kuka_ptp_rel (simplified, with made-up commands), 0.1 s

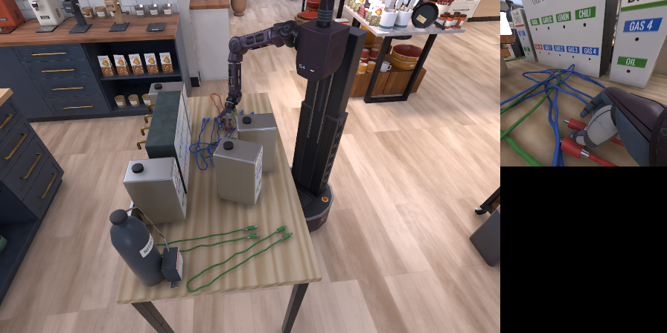R joints 48 67 -116 89 104 32 30, 401 -300 877, 27 60 -75, 93 -38 3, 15, tips 13 20 104, 12 59 105, 5 36 59, -8 34 52, -18 33 47. Torso joints 835. Base. Camera 1145 716 1830, -47 -52 -71, -74 68 0

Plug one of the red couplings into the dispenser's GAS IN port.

GRIP(15.3)
SET_middle({middle_x 0.1, middle_y 0.2, middle_z 1.8})
